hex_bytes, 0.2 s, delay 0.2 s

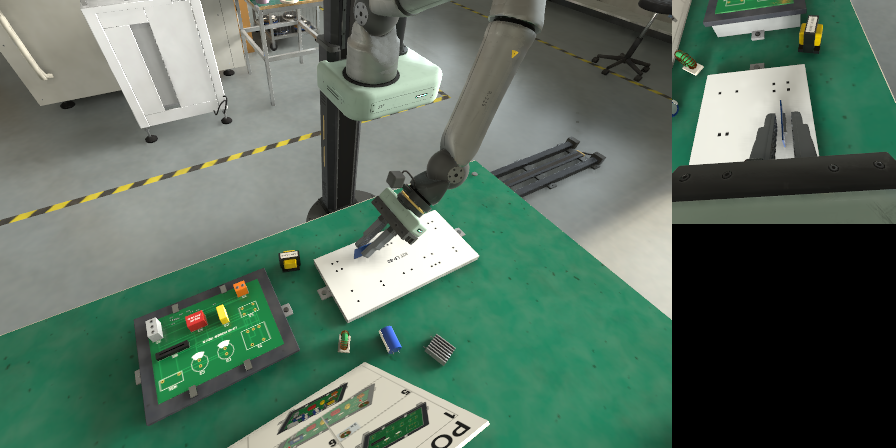R 68 546 401, -68 64 -36, -45 3 89, 16. Camera 578, 1 76 65, 100 -2 0

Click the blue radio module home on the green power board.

800800800800800800FFF
